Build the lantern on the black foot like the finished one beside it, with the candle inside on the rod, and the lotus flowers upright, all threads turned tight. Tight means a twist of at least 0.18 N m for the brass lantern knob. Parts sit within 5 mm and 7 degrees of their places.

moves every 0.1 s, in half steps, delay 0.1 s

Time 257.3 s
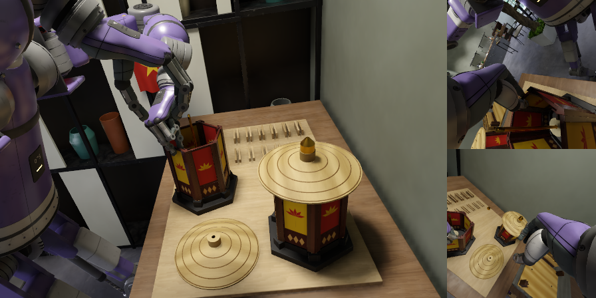C533 R467548357500600500598500518034t515522624i521572625m504571625r488572622e424516280 L455594402526593473559507580004t515469625i516444627m507455564r490457557e432540499

Lt500498500m500500504r500502506
Lt500497500m499499503r500501504
Lm500500502
L500494500m500500502
L500486500500498500500m500500502
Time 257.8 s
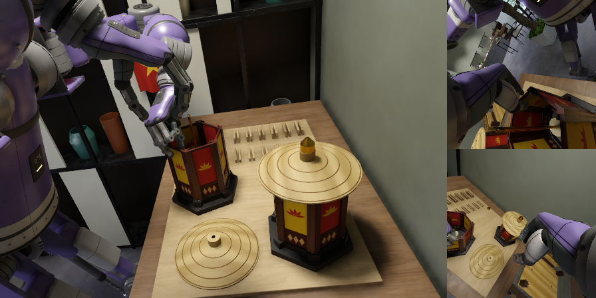C533 R467548357500600500598500518034t515522624i521572625m504571625r488572622e424516280 L455594402526593473559507580008t515470624i515437626m506457572r490460565e432540499

L502472499503492501500
L499462498503486503500
L504456499504476505500
L509460501504468505500r500500501e490464503
L514464506504464507500
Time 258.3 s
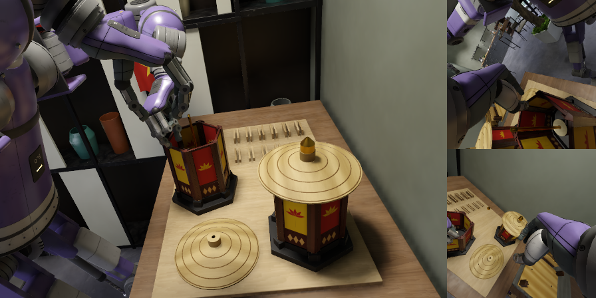C533 R467548357500600500598500518034t515522624i521572625m504571625r488572622e424516280 L456586402527594478550506586008t515470624i515437626m506457574r490460565e432536500

L520470508505462509500
L524474509505462509500
L528474510505462509500
L529474512503462510500
L529474512503460510500
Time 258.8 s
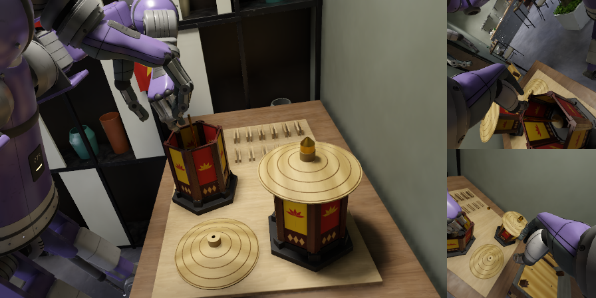C533 R467548357500600500598500518034t515522624i521572625m504571625r488572622e424516280 L461578404525596491519504598008t515470624i515437626m506457574r490460566e430528500

L527474512501462508500e495474497
L527474512501462508500e493474498
L529476512501462510500e497476497
L532480513501460510500e500480494
L534482514499460509500e499484496
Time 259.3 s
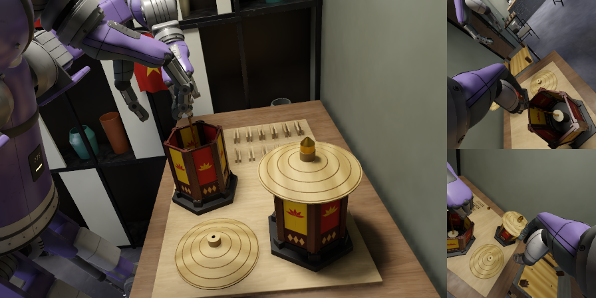C533 R467548357500600500598500518034t515522624i521572625m504571625r488572622e424516280 L468572408518598500483503599008t515470624i515437626m506457574r490460566e429522500

L532490515499462509500e501488496
L535496516499462509500e503490495
L537500517499462509500e501490497
L535502518497462509500
L535500518496462508500
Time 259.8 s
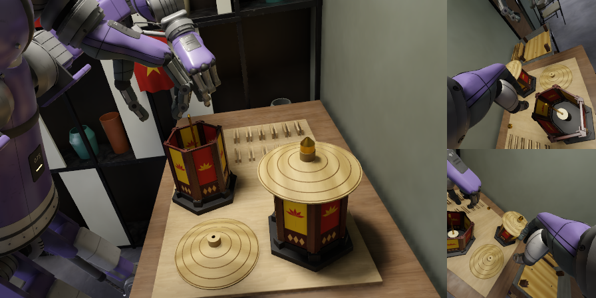C533 R467548357500600500598500518034t515522624i521572625m504571625r488572622e424516280 L478570412507600503447501585008t515470624i515437626m506457574r490460566e429518498

L535502516496464508500
L533502517496466506500
L525504513496472506500
L518502509497482503500
L510502505
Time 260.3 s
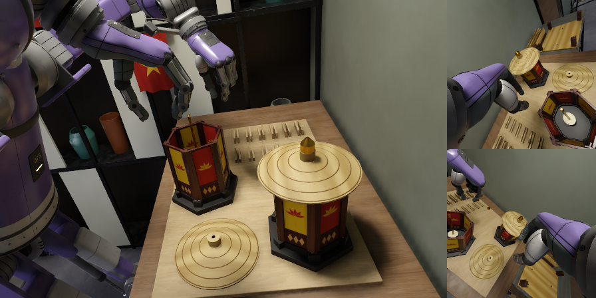C533 R467548357500600500598500518034t515522624i521572625m504571625r488572622e424516280 L486570416500600500424500565008t515470624i515437626m506457574r490460566e430518497

L503502501500498500500
hold
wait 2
Lt500501500i500498500m500500501
Lt500510502i500487502m499499512
Lt500525502i503473502m498487534
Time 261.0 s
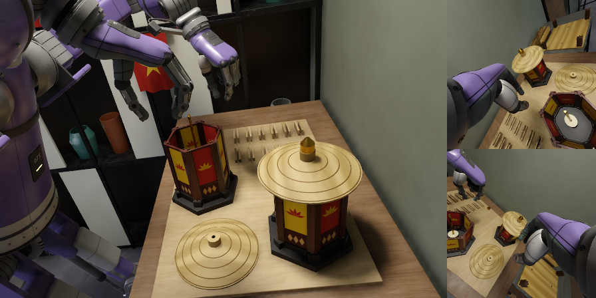C533 R467548357500600500598500518034t515522624i521572625m504571625r488572622e424516280 L486570417500600500423500564008t515470624i515437626m506457574r490460566e430518497

Lt500536499i507464499m499457547
Lt500533497i506472497m499443538
Li506483496m502455517
Li503493498m502475502
Lm501489499
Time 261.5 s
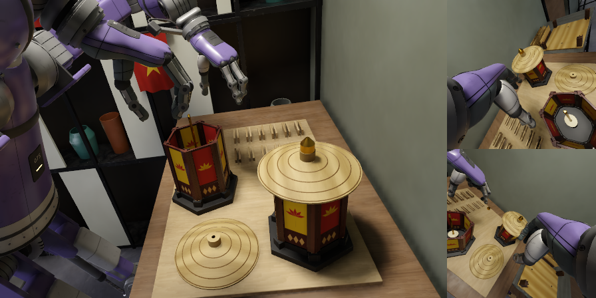C533 R467548357500600500598500518034t515522624i521572625m504571625r488572622e424516280 L486570417500600500423500564093t515510624i522397625m505405626r490460566e430518497

Lm500493500
hold
R505500503500498500500 L499500496500496500500t500495501i500509501m500509500
R512502505500496500500 L499502490500494500500t500490501i500515501m500513500
R531506511500490500500 L496512476500486500500t500486501i500514501m500512500
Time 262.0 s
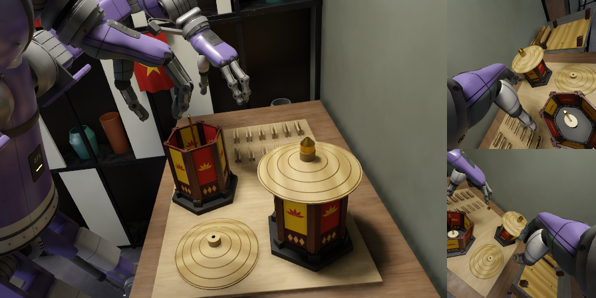C533 R467548357500600500598500519034t515522624i521572625m504571625r488572622e424516280 L486570416500600500422500563096t515511623i523396625m506395625r490460566e430518497

R552512519500480500500 L491524459500476500500t500487500i500512500m500512500e529480465
R572520527500472500500 L486534444500468500500t500488500i500512500m500512500
R586528533502468499500 L485540433500464500500t500489500m500512500
R594532537502466499500 L485546427500460500500t500494500i500501500m500502500r500500499
R598532538501464497500 L484548425499458498500t500499500i500501500m500501500
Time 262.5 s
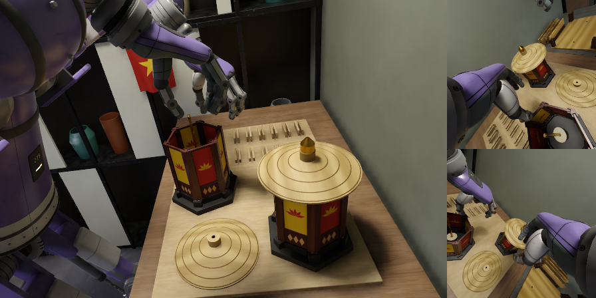C533 R481551362499600500593501537034t515522624i521572625m504571625r488572622e432519284 L484577405499600500411499545059t515492624i523418625m506416625r490460566e439515487

R593530535501466497500e547520542 L483548428499458498500t500501500m501500500
R582530532501468497500e543518543 L485552433500460500500t500496500i500504500m500504500
R563524526499476498500e535514537 L486556437500460500500t500498500i500501500m500502500r500500501
R541514516501484497500e523512524 L485560442498460501500t500497500i500501500
R521510508e513510513 L484566444498460501500i500499500m500501500
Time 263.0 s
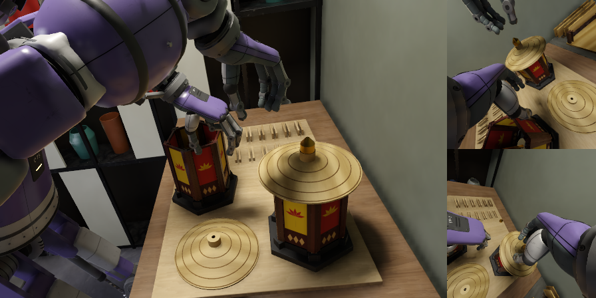C533 R505560371500600500578501563034t515522624i521572625m504571625r488572622e445525295 L479592385500600501400500506053t515487624i523420626m506419625r490460566e457520456

R509502503502496499500e504500505 L486564444499460498500
R503500501e501498502 L486566444500458500500
L488566445500460500500
L489566447500462500500e504582415
L487566447499462498500e497602425
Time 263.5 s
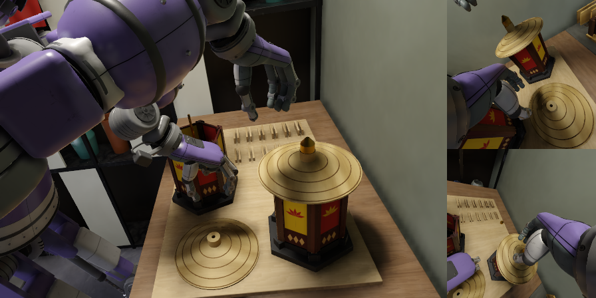C533 R507560372500600500576500565034t515522624i521572625m504571625r488572622e445525296 L476607373499600500404499473052t515487624i523420626m506420625r490460566e461531435

L488560458499468498500e490598444
L492550469500476500500e485582461
L496534482500486500500e487558479
L498522492e492538494
L499512498e496522501
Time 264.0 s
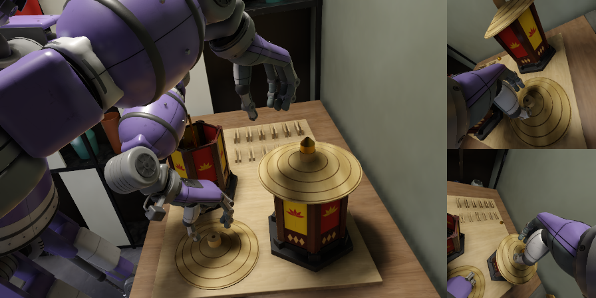C533 R507560372500600501576500565034t515522624i521572625m504571625r488572622e445525296 L474621362499600500414500449052t515487624i523419626m506420625r490460566e458553421

hold
hold
hold
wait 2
L501512502t500495500i500505500m500505500e497518505
L499524504t500489500i500511500m500511500e495536510
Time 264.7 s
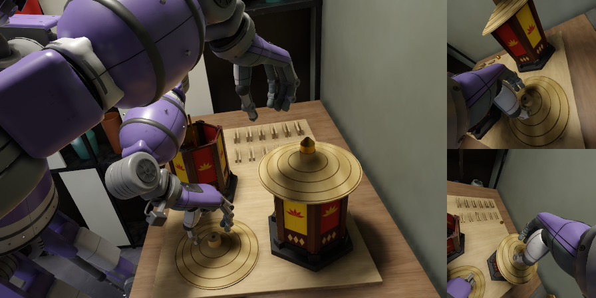C533 R507560372500600501576500565034t515522624i521572625m504571625r488572622e445525296 L474623362500600500414500449052t515487624i523420626m506420625r490460566e457557422

L499526503t500488500i500512500m500512500e492538509
L500518500t500489500i500513500m500512500e494528506
Lt500490500i500506500m500505500
Lt500497500i500506500m500505500
Li500500499m500503500
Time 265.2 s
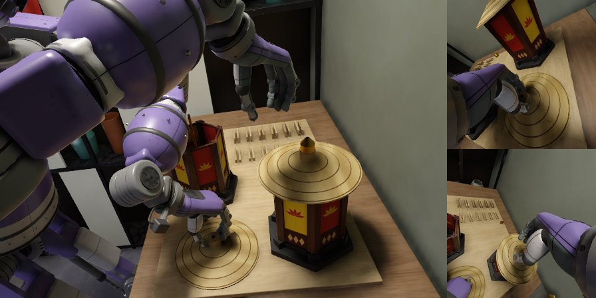C533 R507560372500600501576500565034t515522624i521572625m504571625r488572622e445525296 L474628363500600500414500449022t515472625i524434626m506435625r490460566e456563423

Lt501486495i499510497m500507497r500500498
Lt503469488i498516494m499513494r500500497
L500500500t505463483i497520493m499516492
Lr500500497
Lt505466484i497521493r500500497
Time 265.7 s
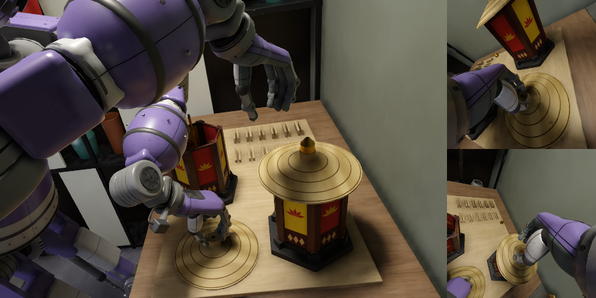C533 R507560372500600501576500565034t515522624i521572625m504571625r488572622e445525296 L474628363500600500414500449017t515469624i524436625m505438624r490460564e456563423

Lt504468486i497520493
Lt504470487i497519493m500513494r500500497
L500500500498502501500t503476491i497515495m500510496
L499494498t502479493i498514496m500508497r500499497
L499484498t502481494i498512497m500507498r500499497e498506507
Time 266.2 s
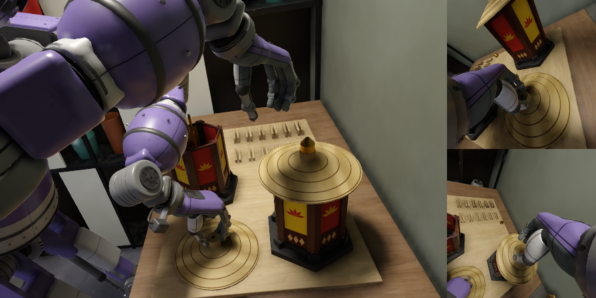C533 R507560372500600501576500565034t515522624i521572625m504571625r488572622e445525296 L474627363500600499413500450017t515469624i524435626m505438624r490460559e456563423

L497468499t502483495m501506498e498508507
L496452499t502485495i498511496r500499498
L496430501t502486496i498511497m500505498
L498412501t502487496i498510497r500498499e514450504
L500398500t502483495i498511497m500506498e515432501
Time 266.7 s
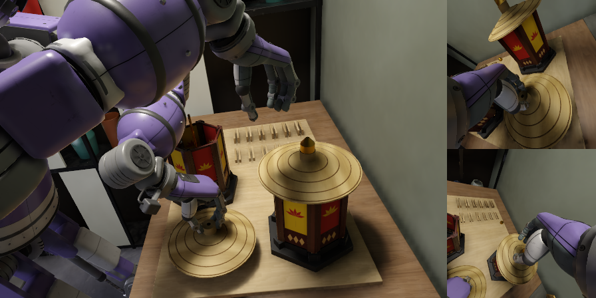C533 R507560372500600501576500565034t515522624i521572625m504571625r488572622e445525296 L473615363500600499413499450018t515470624i524436626m506438625r490458556e457561424

L498392501500500500500t502482494i498512496m500506497e515410499
L494392506t502481494m500507497e511392503
L489398518e505382515
L479406538500500500500i498513496e498378532
L469418554t502480493e490384547
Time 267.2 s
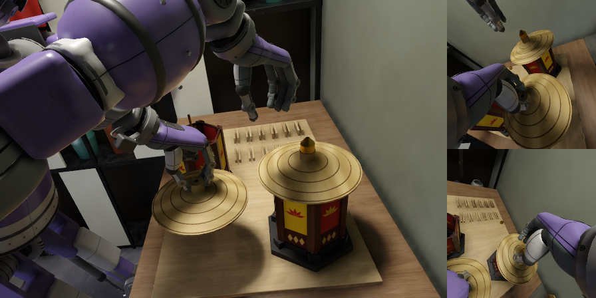C533 R507560372500600501576500565034t515522624i521572625m504571625r488572622e445525296 L471588365500600499413500450018t515470624i524436626m506438625r490457556e460537426

L461424569e480380561
Re500502500 L459430574e467382565
L465438581e456390571
L473446586e453412582
L491460595e460450597
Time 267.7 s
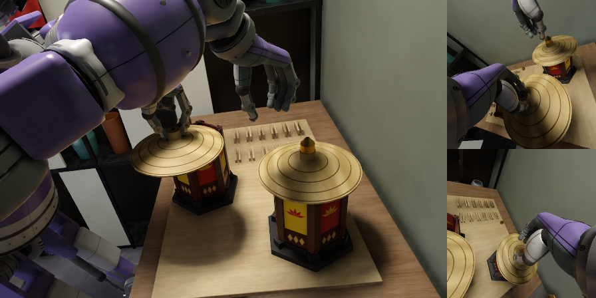C533 R507560372500600501576500565034t515522624i521572625m504571625r488572622e445526296 L462569384501600499413500450018t515470624i524436626m506438625r490457556e454507441

L505476601
L516486602
L521496596
L517504572
L511510547
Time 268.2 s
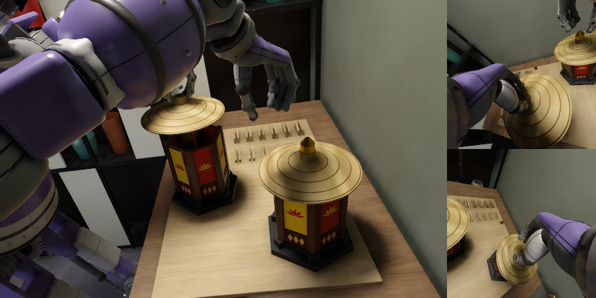C533 R507560372500600501576500565034t515522624i521572625m504571625r488572622e445526296 L464565409500600498413499450018t515470624i524436626m506438625r490457556e445503469

L505510523
L502508508
hold
hold
Lt503481493i497514495
